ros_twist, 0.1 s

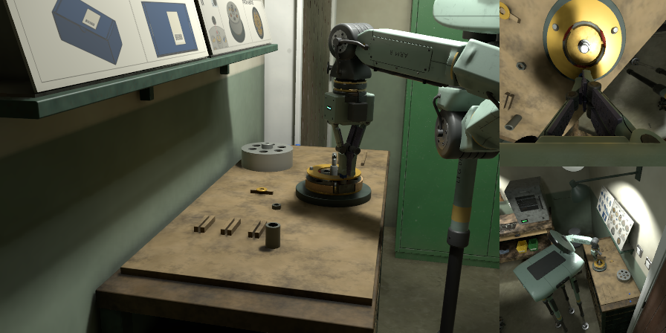R 501 -15 950, 1 -1 -100, -100 0 -1, 0. Camera 997 931 1244, -29 -92 -27, -95 30 -1

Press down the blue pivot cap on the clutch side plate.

twist: {linear: {x: 0.002, y: 0.000, z: 0.051}, angular: {x: 0.02, y: 0.03, z: 0.00}}
gripper: {position: 0.015}
